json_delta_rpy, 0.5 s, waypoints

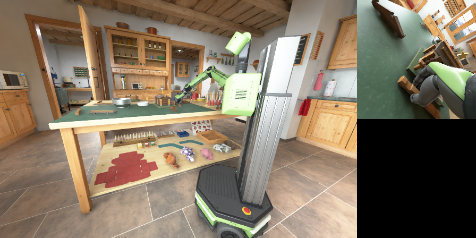R 579 -457 778, 18 -24 -95, 77 64 -1, 15, tips 15 31 124, 24 60 125, 6 61 125, -10 40 59. Base. Camera 178 842 988, 28 -92 -27, -95 -30 2

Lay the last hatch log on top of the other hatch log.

{"arm": {"position": {"x": 0.5, "y": 0.5, "z": 22.1}, "rotation": {"roll": 2.7, "pitch": -0.2, "yaw": 0.1}, "grip": 0.00, "thumb": {"thumb_x": 1.9, "thumb_y": 19.2, "thumb_z": -6.4}, "index": {"index_x": -1.6, "index_y": -9.9, "index_z": -3.2}, "middle": {"middle_x": -0.3, "middle_y": -8.5, "middle_z": -3.6}, "ring": {"ring_x": 0.0, "ring_y": 1.0, "ring_z": -2.3}}}
